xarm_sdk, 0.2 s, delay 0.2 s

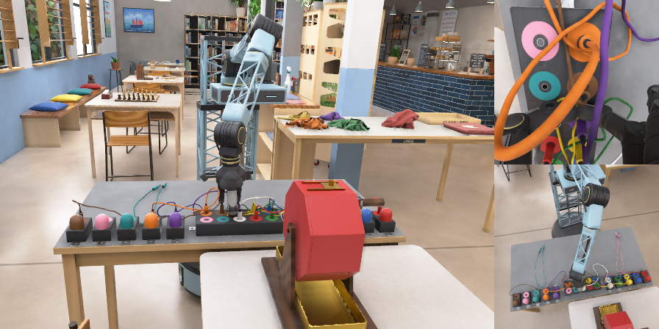R 816 -218 50, -1 5 -100, -98 19 2, 0, tips 0 -10 158, 30 108 170, 0 9 161, -30 108 169. Base. Camera 1984 -549 614, -91 29 -31, 30 95 4
arm.set_servo_cartesian([816.0, -218.5, 50.0, 179.1, 2.7, -100.9])
arm.set_gripper_position(0)
arm.move_thumb(0.0, -10.3, 158.1)
arm.move_index(30.3, 108.2, 170.1)
arm.move_middle(0.0, 9.2, 160.7)
arm.move_ring(-30.3, 108.5, 168.7)
base.move(0.0, 0.0, 0.0)

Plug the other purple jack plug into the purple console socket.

arm.set_servo_cartesian([821.0, -219.5, 49.8, 179.1, 2.7, -100.9])
arm.set_gripper_position(3)
arm.move_thumb(0.0, -6.9, 155.6)
arm.move_index(30.3, 102.8, 173.1)
arm.move_middle(0.0, -1.0, 155.9)
arm.move_ring(-30.3, 94.9, 175.6)
base.move(0.2, 0.0, 0.0)
